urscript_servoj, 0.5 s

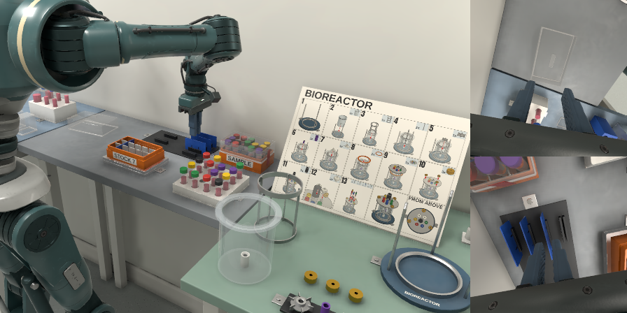R joints 91 36 -115 87 -87 65 -40, 504 -199 78, 0 1 -100, -100 1 0, 12. L joints 106 46 -112 101 -81 78 -28, 467 216 202, 0 0 -100, -99 -16 0, 40. Torso joints 486. Base. Camera -475 -871 578, 79 42 -44, 49 -87 5
servoj([1.5924, 0.6299, -2.0109, 1.5105, -1.5179, 1.1376, -0.6962]) # right
rq_move(227) # right
servoj([1.8559, 0.7976, -1.9529, 1.7709, -1.4085, 1.3628, -0.4900]) # left
rq_move(163) # left
set_torso([0.486])
set_base([0.000, 0.000, 0.0000])

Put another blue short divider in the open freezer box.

servoj([1.5251, 0.5999, -2.0205, 1.4501, -1.5457, 1.0856, -0.7097]) # right
rq_move(233) # right
set_base([0.000, 0.000, 0.0001])
